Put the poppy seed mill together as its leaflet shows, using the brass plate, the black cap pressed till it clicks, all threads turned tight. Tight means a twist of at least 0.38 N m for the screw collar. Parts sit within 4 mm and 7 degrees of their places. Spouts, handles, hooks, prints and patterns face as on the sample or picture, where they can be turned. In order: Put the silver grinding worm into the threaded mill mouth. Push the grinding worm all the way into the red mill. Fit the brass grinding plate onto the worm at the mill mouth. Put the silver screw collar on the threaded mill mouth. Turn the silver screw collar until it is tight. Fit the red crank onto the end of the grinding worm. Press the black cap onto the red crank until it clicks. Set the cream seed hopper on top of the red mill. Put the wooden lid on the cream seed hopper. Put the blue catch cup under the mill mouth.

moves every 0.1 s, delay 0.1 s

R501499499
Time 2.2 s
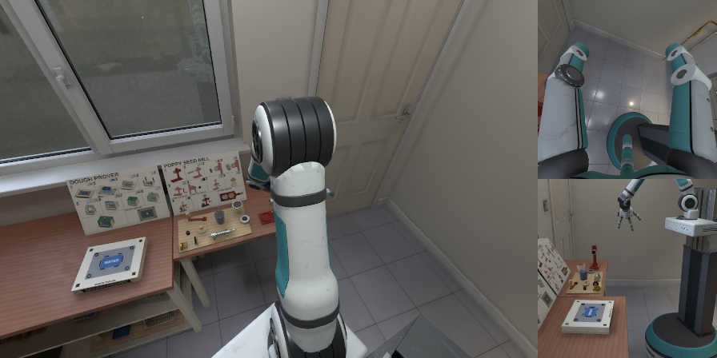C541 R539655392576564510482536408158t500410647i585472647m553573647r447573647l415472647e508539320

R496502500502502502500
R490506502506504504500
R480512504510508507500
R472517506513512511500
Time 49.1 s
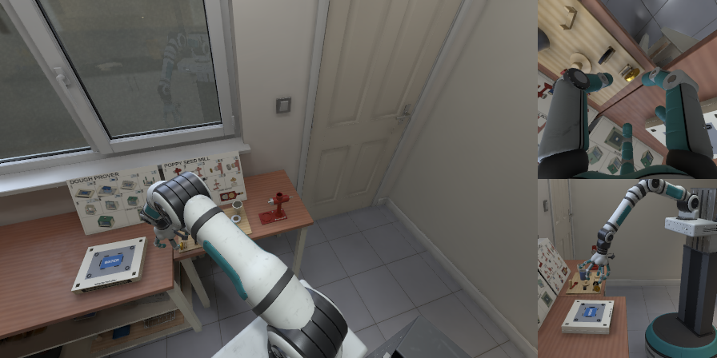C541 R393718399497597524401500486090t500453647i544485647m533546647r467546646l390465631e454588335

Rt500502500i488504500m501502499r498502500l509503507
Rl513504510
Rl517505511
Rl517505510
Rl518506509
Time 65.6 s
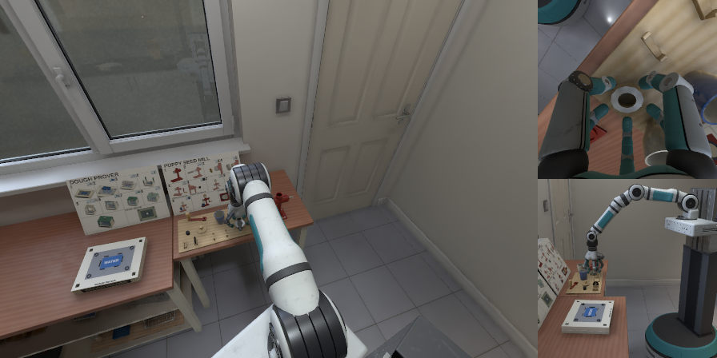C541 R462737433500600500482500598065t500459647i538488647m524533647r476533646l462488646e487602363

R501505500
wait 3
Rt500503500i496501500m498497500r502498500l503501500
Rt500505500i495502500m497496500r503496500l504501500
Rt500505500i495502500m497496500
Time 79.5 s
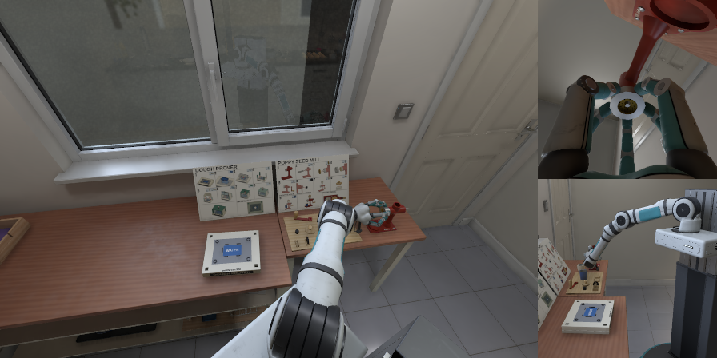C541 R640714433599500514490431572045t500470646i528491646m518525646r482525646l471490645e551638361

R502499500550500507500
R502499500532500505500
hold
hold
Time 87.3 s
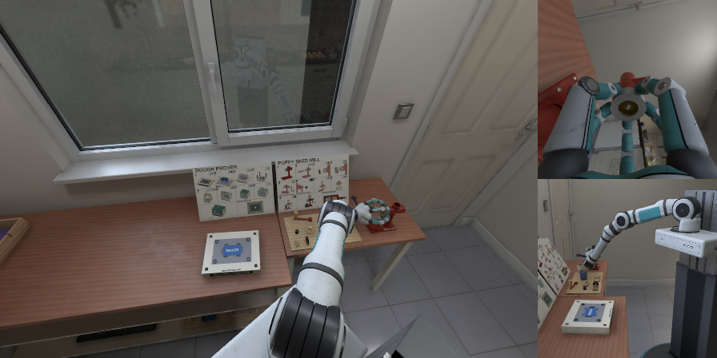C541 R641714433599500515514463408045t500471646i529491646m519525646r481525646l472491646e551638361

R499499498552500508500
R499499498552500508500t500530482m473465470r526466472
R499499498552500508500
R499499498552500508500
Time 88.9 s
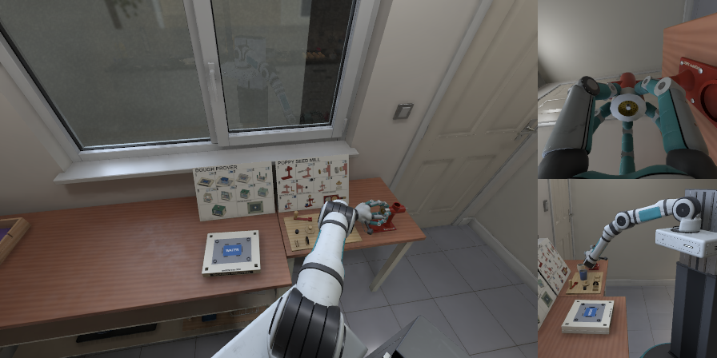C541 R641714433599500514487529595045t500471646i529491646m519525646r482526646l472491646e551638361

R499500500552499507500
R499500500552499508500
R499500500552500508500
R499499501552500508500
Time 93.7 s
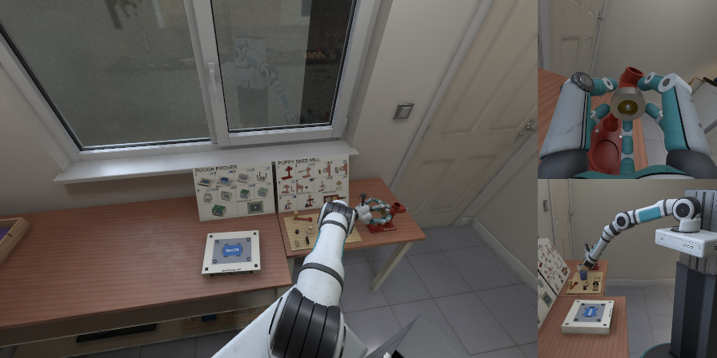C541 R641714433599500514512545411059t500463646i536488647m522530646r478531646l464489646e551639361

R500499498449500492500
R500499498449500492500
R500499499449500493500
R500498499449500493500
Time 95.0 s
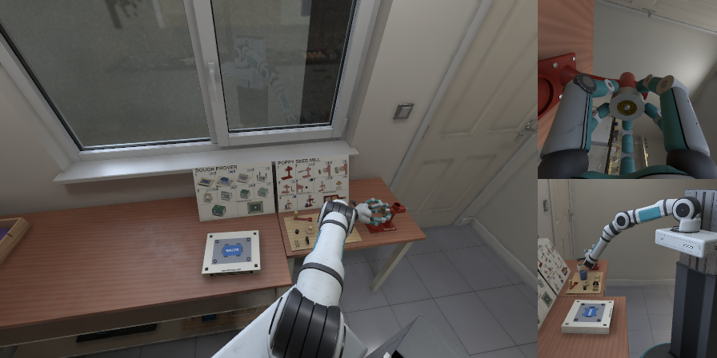C541 R641714433599501514510425434051t500467646i532490647m520528646r480527646l468489647e551638361

R500499499i495501500m498496500r503497500l500501500
Rt500501501i500500499m497496500r500501500
Rt500507497i488504494m493491495r507490495l513504495
Rt500519491i472509484m483477485r517476485l529509485
Rt500530482i460513472m476467472r525465472l541513472
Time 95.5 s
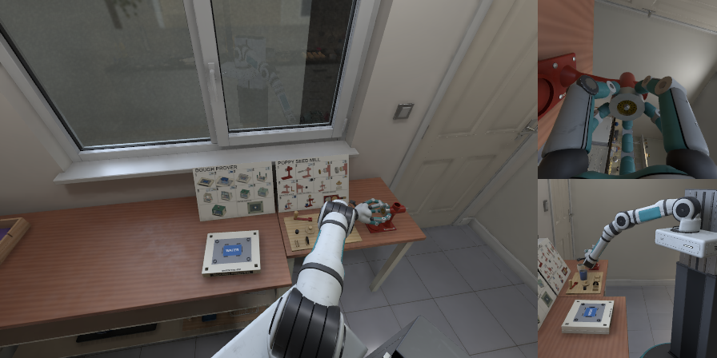C541 R641714433599500514510426434046t500470646i529490646m518525646r481526646l470490646e551639361

Rt500530482i459513471m476466471r525465471l541513471
Rt500529483i460514472m476467472r524466472
hold
Rl540514472
Ri461514472
R499499498506500500500
R499499498525500503500
R499499498543500506500
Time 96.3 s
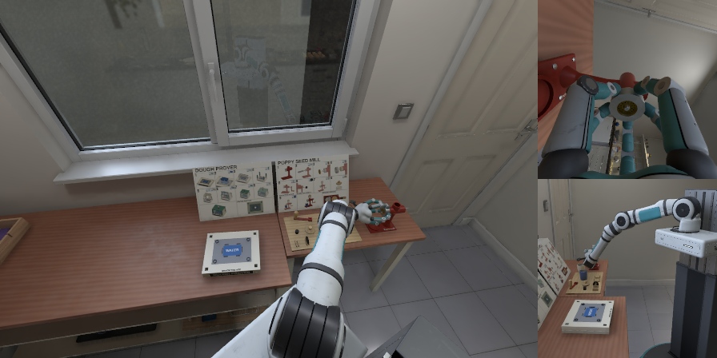C541 R641714433599500514510428432044t500471645i528490645m518525646r482526646l471490646e551639361

R499499498551500507500
R499499499553500508500i461515472m476466472r523465472
R499499499553500508500
R499499499552500507500
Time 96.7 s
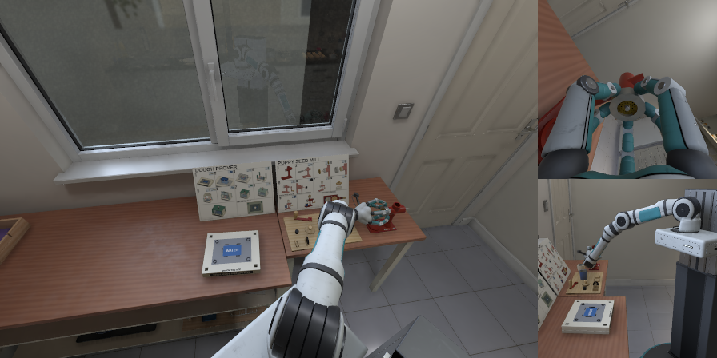C541 R641714433599500514514489402044t500471645i528490645m518525646r483526646l471491646e551639361

R499499499551500507500
R499499499551500507500
R499499499552500507500
R499499499552500507500r522464472
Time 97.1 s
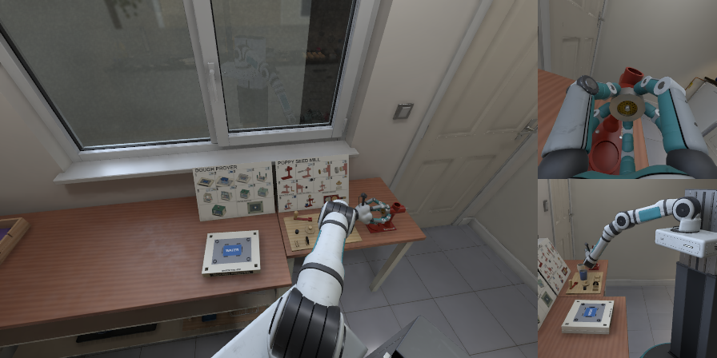C541 R642714433599500514510569429044t500471645i528490645m518524646r483526646l471491646e551639361

R499499499552500508500
R499499499551500508500
R499499500551500507500
R499499500552500507500
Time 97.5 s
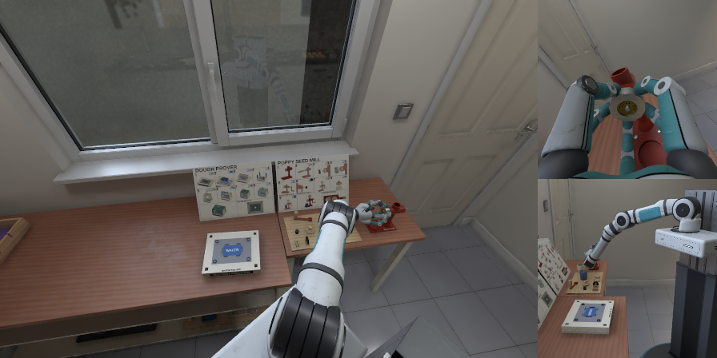C541 R642714433599500515500600497044t500471645i528490645m518524646r482525646l471490646e551639361

R499499500552500508500
R499499500551500508500
R499499500551500508500i462516473l539514472
R499499500552500508500
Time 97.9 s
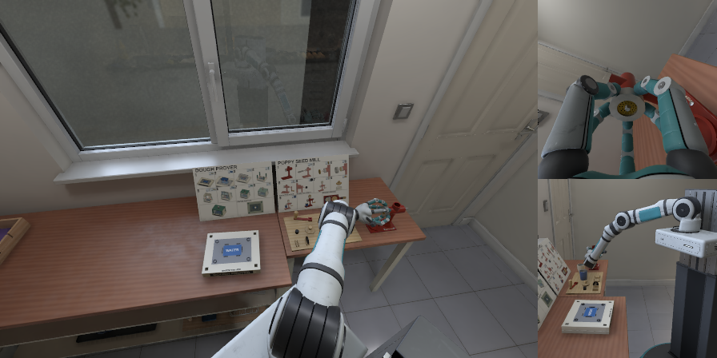C541 R642714433599500515491579560044t500471645i528490645m518524646r482525646l471490646e552639361

R499499500552501508500
R499498500552501507500
R499498500551500507500
R499498500551499508500
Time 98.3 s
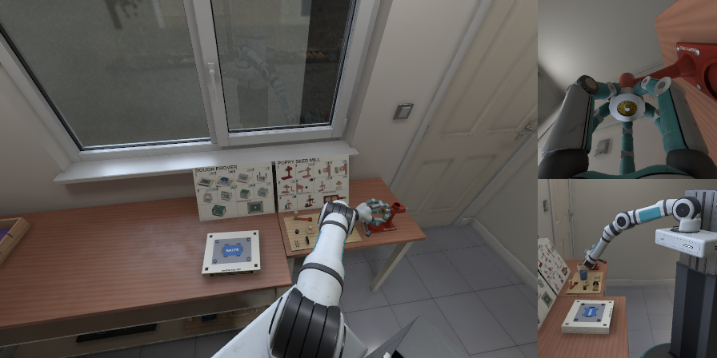C541 R642714433599500514486504599044t500471645i528491645m517525645r482525646l471490646e551639361

R499498500552500508500
R499498500552500508500
R499498500552500507500
R499498499547500507500
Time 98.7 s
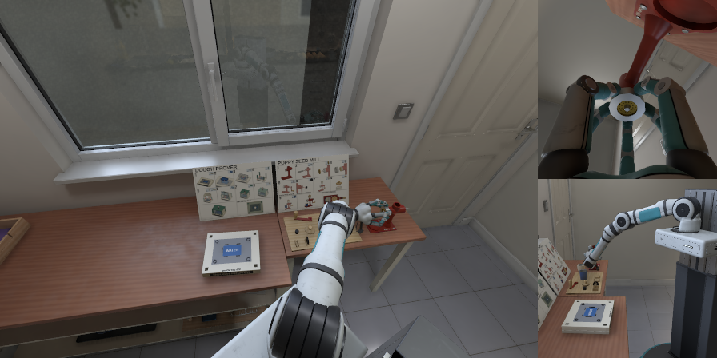C541 R642714433599500514489432573044t500471645i528491645m517525646r482525646l471490646e551640361

R499498499535500505500
R499498499524500504500
R499498499520500503500
R499498499517500502500
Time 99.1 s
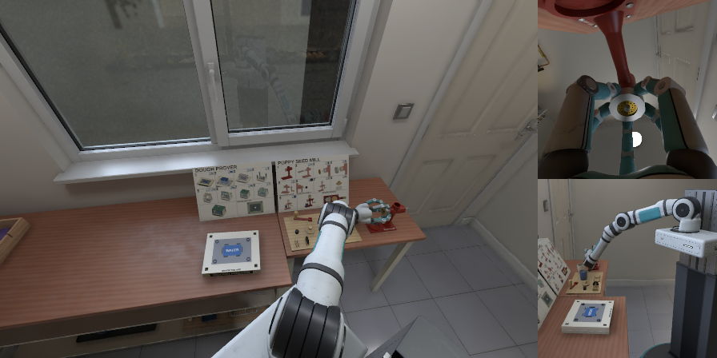C541 R642714433599500514496406532044t500471645i528491645m517525645r482525646l471490646e551639360

R499498499510500501500
hold
hold
Rt500519490i473512485m484475484r515474484l528511484
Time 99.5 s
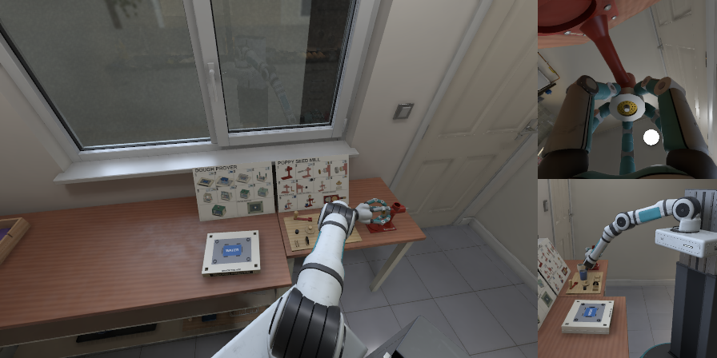C541 R642714433599500514497402520045t500470645i529490646m518525646r481525646l470490646e551640360

Rt500505498i493503497m496493497r504493497l507503497
Rt500499500i500500501m500500501r500500501l500500501
Ri501500500m500501500r500501500l499500500
hold
Rt500500499i500500499m500500499r500500499
Rt500497499i502499499m502502499r498502499l498500499
Ri503499499m502503499r498503499
Rl497500500
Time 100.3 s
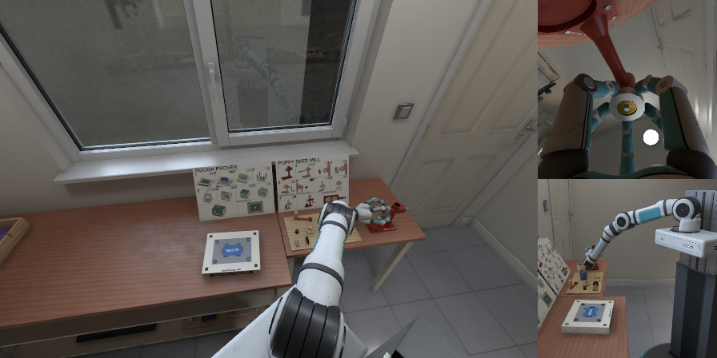C541 R642714433599500514497402520050t500467645i531489646m519527646r480527646l468489646e551640361

Ri501500500m501501500r500501500l499500500
R500499499493500499500t500499501i502500501m501501501r500501501l498499500
R500499499474500497500t500498501i502500501m501501501r499501501
R500499498456500494500m501501501l498500501
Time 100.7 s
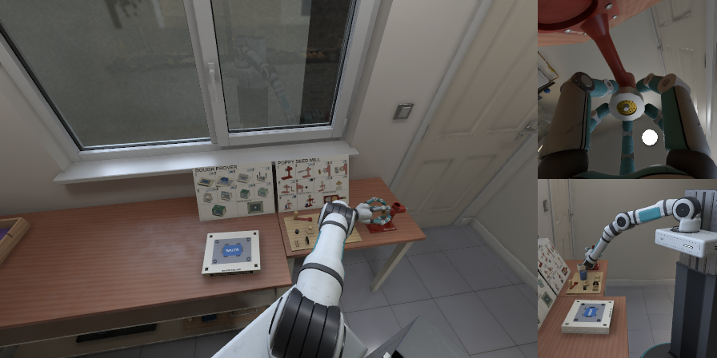C541 R642714433599500514496403524055t500465645i533489646m521529646r479530646l466489646e551640361

R500498498449500493500t500499501
R500499499448500493500t500499501
R500499499448500492500i501500500
R499499499448499492500m501500500
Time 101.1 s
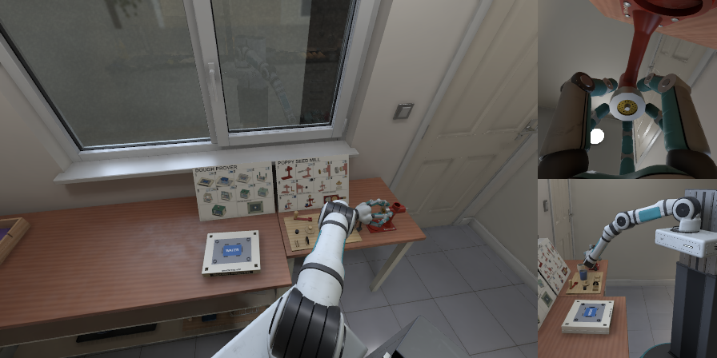C541 R642714433599500514489443582058t500463646i535489646m521530646r478530646l464489647e551639361

R499498499448500493500
R500498499448500493500
R500499499448500492500
R500499499454500493500
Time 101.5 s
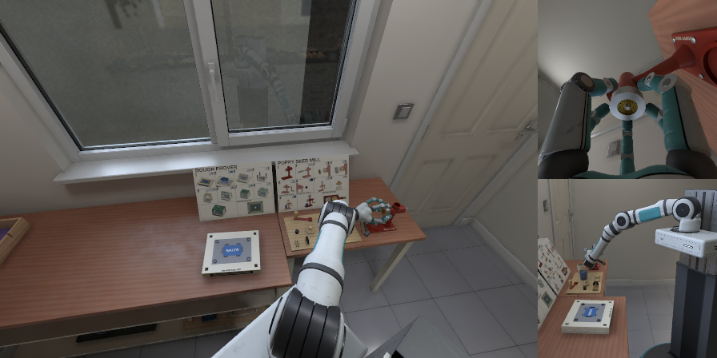C541 R642714433599501514486528595059t500462647i536489646m522530646r478530646l464489647e552639361

R500499499474500496500
hold
hold
R499499498500500500500t500501500m499500500l501500500
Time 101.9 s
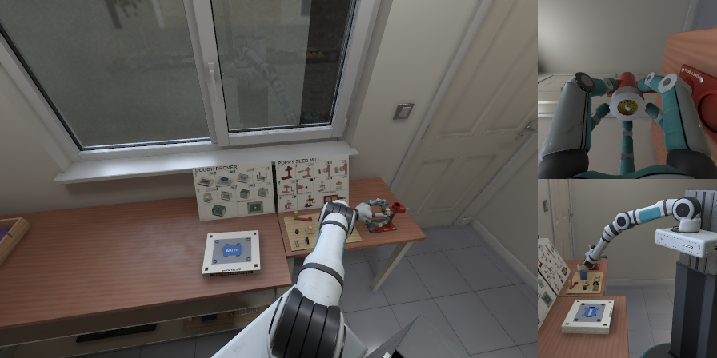C541 R642714433599500514488558580059t500462647i536489646m522530646r478530646l464489647e551639361

Rt500504500i497501500m497497500r502497500l505501500
Rt500505500i496501500m497496500
Rt500505500m497496500r502497500l505502500
Rt500505500i496501500m497496500r503497500l506502500
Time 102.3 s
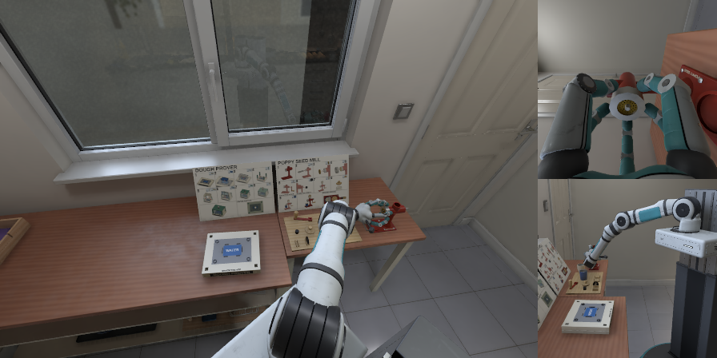C541 R642714433599500514488559580052t500466647i533489646m520528647r480528646l468489647e551639361

Rt500501500i496501500m497496500r502497500l505502500
Ri496501500m500499500r502497500l501500499
Rt500510496i489503496m493490495r506491496l513504494
Rt500522489i474509486m483477485r516478486l529509484
Rt500532481i461513473m475466472r524467473l541513471
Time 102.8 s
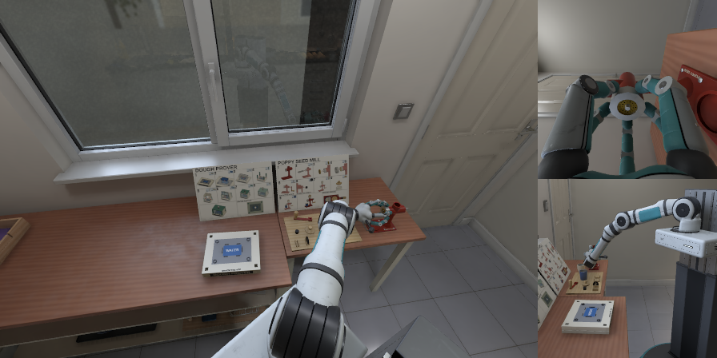C541 R642714433599500514488558580047t500469647i530490646m518525646r481526646l470490647e552639361

Rt500532481i460513472m475466471r524466472l541514470
R499499499i461512472m475466471
Ri461511473
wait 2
R499499499509500501500
R499499499517500503500
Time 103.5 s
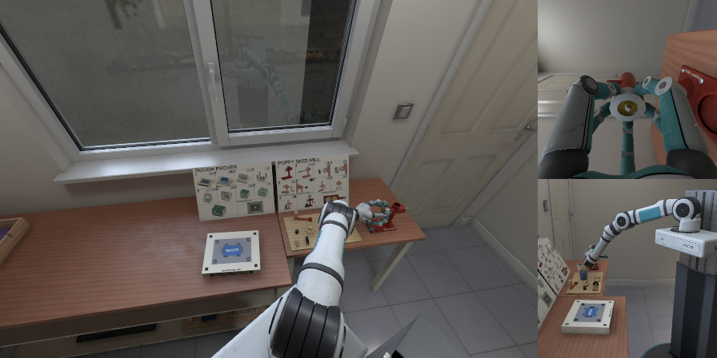C541 R642714433599500514488557581044t500470646i529491645m518525646r483525645l472491646e551639361

R499499499520500503500
R499499499520500503500
R499499499521500503500
R499499499521500503500
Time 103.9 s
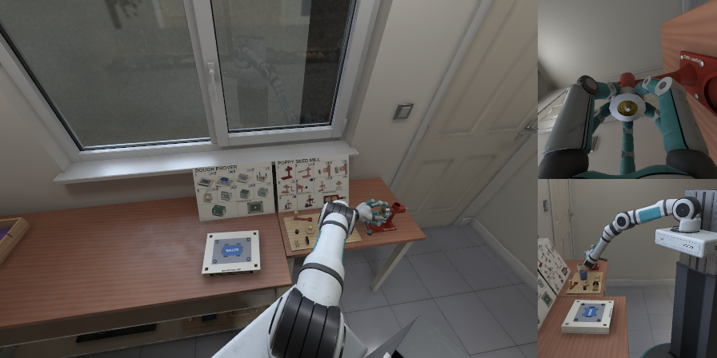C541 R642714433599500514487534593044t500470646i529491645m518524646r483525645l472491646e552639361

R499499499520500503500
R499499499520500503500
R499499499520500503500r522466473
R499499499520500503500
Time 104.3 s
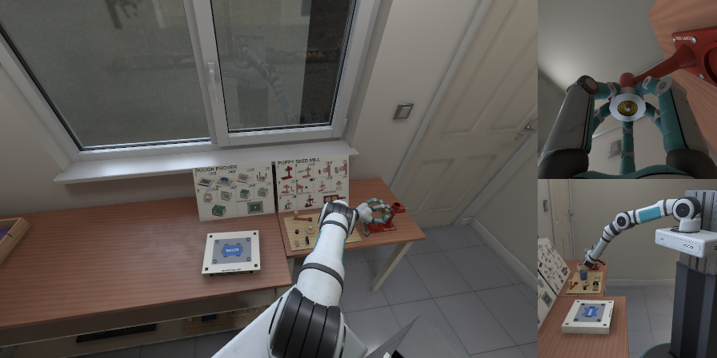C541 R642714433599500514486504599044t500470646i529491645m518524646r483525645l472491646e552639361

R499499500520500503500
R499499500520500503500
R499499499520500503500
R499499499520500503500i460511472r521465473
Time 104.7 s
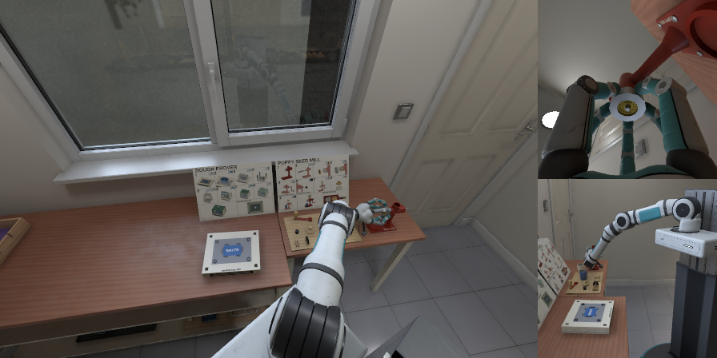C541 R642714433599500514487470594044t500470646i529491645m518524646r483525645l472491646e552639361

R499499500520500503500
R499499500520500503500
R499499499521500503500
R499499499521500503500
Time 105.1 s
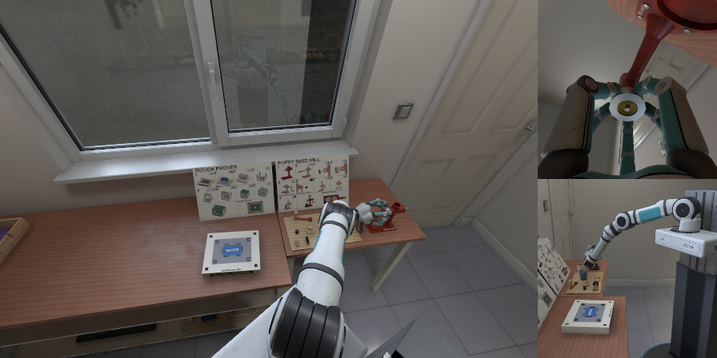C541 R642714433599500514489443581044t500470646i529490645m519524646r483526645l472492646e552639361

R499499500521500503500t500531482r520464473l540511471
R499499500520500503500m471468471r519464473l540509472
R499500500516499502500
R499500501511499501500i461517472m468471472r516463474l540506473
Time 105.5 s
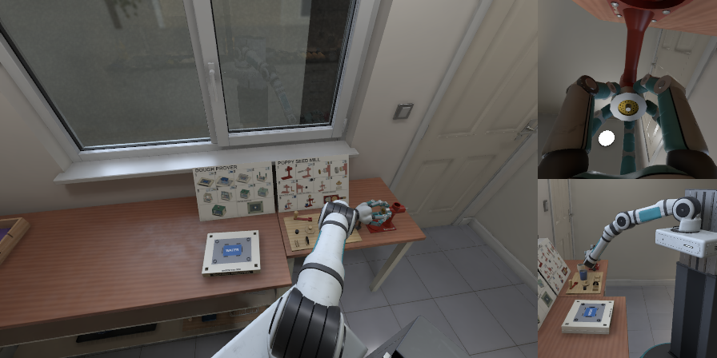C541 R642714433599500514491424565045t500470646i529487646m522522646r486526645l472495646e552639361

R500499499500500500500m467471471l540503473
Ri463519472m466472471r514462473l541501472
hold
hold
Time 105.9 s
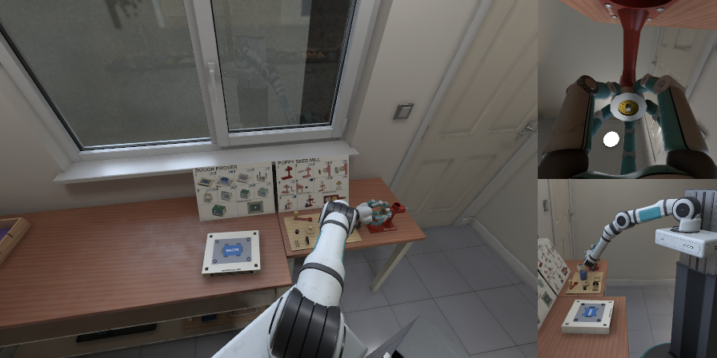C541 R643714433599500514491423563045t500470646i529487646m522522646r486526645l472495646e552638361

Ri462520472m466472471r514462473l541502472
Rt501530483i462518473m467472472r515463474l541503473
Rt500515493i480510490m484484490r509482491l521503490
Rt500499500i499500500m500499500r501500500l501500500
Ri500499500m500500501r499500500l499500500
Ri500501500m500501500r499500500
Rt500500499i500501500
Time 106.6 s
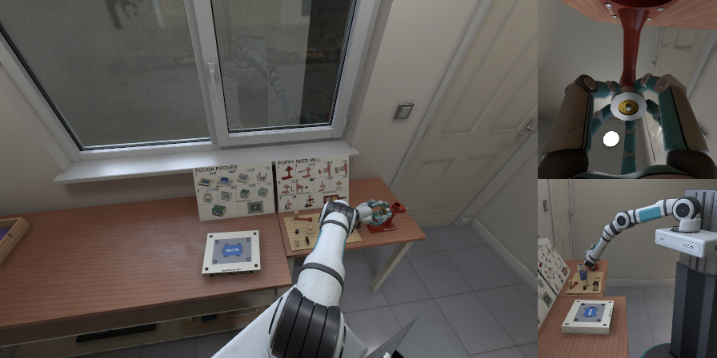C541 R642714433599500514491422562049t500467646i531486646m524523646r486529646l470495646e552638361

R500499499t500499499i501501499m500501499r499500499l500499499
Rt500495500i505500500m501505500r496502500l496497500
Rt500493500i508500500m501508500r492504500l492493500
Ri507500501m500508501r492503501l492493501
Rt500497500i503501500m499505500l495496500
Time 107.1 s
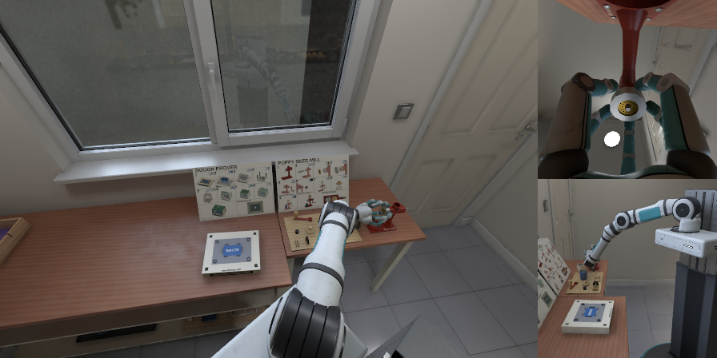C541 R642714433599500514491422562059t500462646i536486646m525528646r480531646l465491646e552639361

hold
Ri500501500m499501500
hold
Rl501500500
hold
R494498498
